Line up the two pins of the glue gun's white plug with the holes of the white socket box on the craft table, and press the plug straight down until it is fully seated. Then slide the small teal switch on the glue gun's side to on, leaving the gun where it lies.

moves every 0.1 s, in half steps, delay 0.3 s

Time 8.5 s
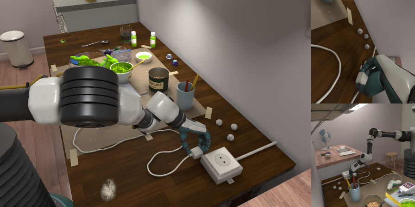C540 R536655373519590462590500544032t516523624i521569625m504570625r487567622l472566609e471560325

R517442488
R540464478500502500500
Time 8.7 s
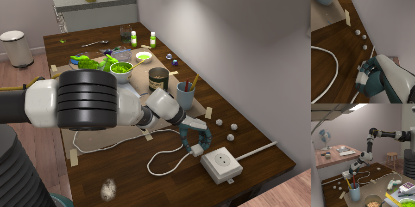C540 R536651373519591462590500544032t516522624i521569625m504570625r487567622l472566609e470560322

R556482473
R560490471
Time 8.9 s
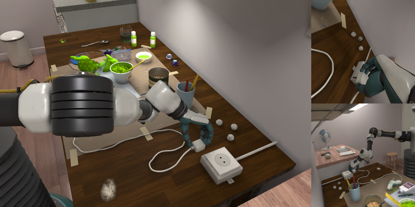C540 R536644373519591462590500544032t516522624i521569625m504570625r487567622l472566609e470559318

R556494473501502498500
R548496474
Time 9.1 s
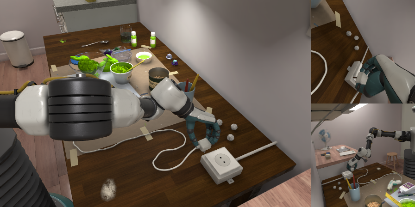C540 R542642370518591462590500543032t516522624i521569625m504570625r487567622l472566609e469559316

R536498480t500532489i499481494
R521500489
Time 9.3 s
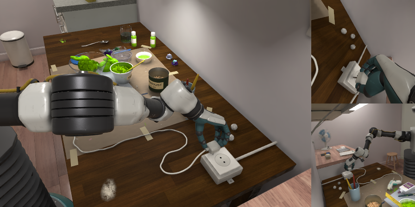C540 R548641367518591462590500543032t516522624i521569625m504570625r487567622l472566609e470559318

R508502493
hold
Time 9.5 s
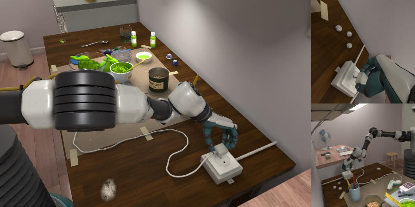C540 R553642365518591462591500542032t516522624i521569625m504570625r487567622l472566609e470559320

hold
hold
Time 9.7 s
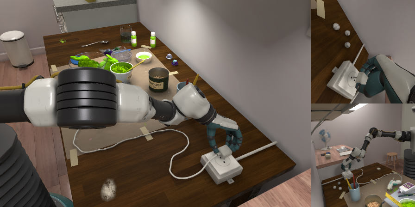C540 R555642364518591462591500542032t516522624i521569625m504570625r487567622l472566609e470559322

hold
R497498500494504498500
R499504502491506498500
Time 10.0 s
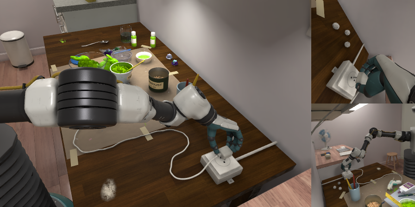C540 R556643364518591462591499542032t516522624i521569625m504570625r487567622l472566609e470559322

R499506502493504499500
R497506500t499532489
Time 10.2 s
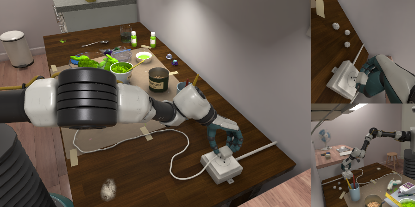C540 R556643364518591462591499542032t516522624i521569625m504570625r487567622l472566609e470559322

R497508498
R497510498
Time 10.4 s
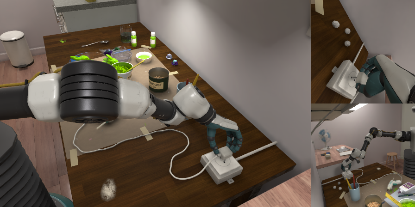C540 R556644364518589458592500540032t516522624i521569625m504570625r487567622l472566609e471559326

R497510498
R496512499
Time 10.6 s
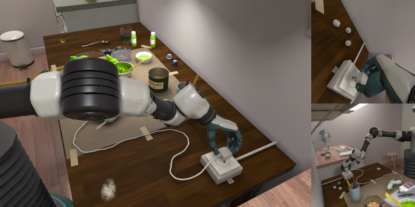C540 R556645364518589458592501540032t515522624i521569625m504570625r487567622l472566609e471559328

R497516498
R495520496
